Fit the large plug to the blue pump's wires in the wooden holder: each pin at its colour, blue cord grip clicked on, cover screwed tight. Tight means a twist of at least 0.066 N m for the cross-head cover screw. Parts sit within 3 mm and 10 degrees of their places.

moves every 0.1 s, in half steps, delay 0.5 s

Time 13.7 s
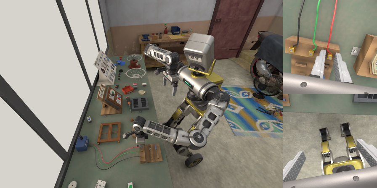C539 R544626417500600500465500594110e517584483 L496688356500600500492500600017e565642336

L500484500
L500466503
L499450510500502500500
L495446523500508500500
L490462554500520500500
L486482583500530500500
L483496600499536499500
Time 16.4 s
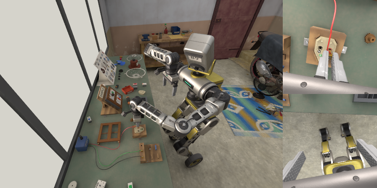C539 R544626417500600500465500594110e517584483 L490681389497600498492501600008e552639352

L500510500
L500510500
L500512500
L500512500
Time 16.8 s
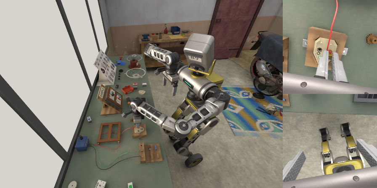C539 R544626417500600500465500594110e517584483 L490683389497600498493501600008e552640352

L500510500
hold
hold
L500502500500500500510
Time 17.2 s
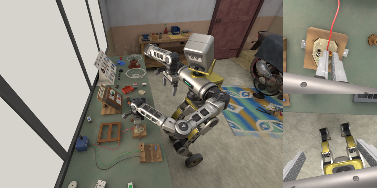C539 R544626417500600500465500594110e517584483 L490686389497600498493501600008e552641352

L500502500500500500508
hold
hold
L500486500
L500460500
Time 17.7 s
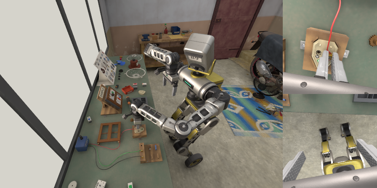C539 R544626417500600500465500594110e517584483 L490687389497600498493501600008e553642352

L502454483
L507472454
L512492426501498499500
L517502409
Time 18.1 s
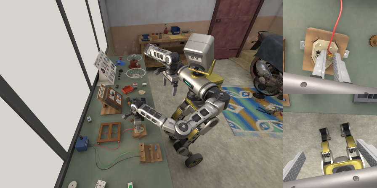C539 R544626417500600500465500594110e517584483 L490688389497600498493501600016e553642352

L518504402501500496503
L517504400501500496500
L515504402
L517504403500498497500
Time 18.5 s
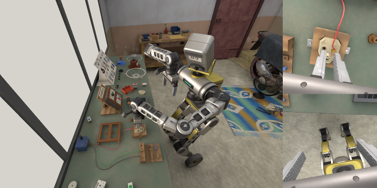C539 R544626417500600500465500594110e517584483 L491680385496600498493501600016e554639349

L514506420
L508510447
L503512473
hold
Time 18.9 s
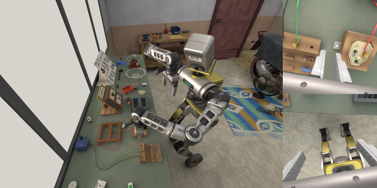C539 R544626417500600500465500594110e517584483 L495681364499600500492500600019e562639339

hold
hold
L501510499
L500520497500502500500
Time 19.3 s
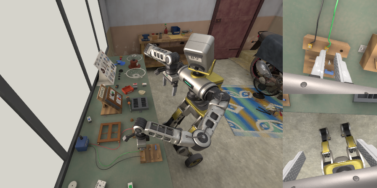C539 R544626417500600500465500594110e517584483 L498682348500600500491500600019e568638333

L500524497
L500520500
L500512500
L500504500
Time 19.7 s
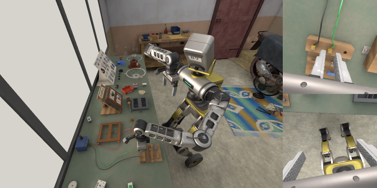C539 R544626417500600500465500594110e517584483 L498683347500600500491500600019e568639333

hold
L500500500500500500481
hold
L501500499
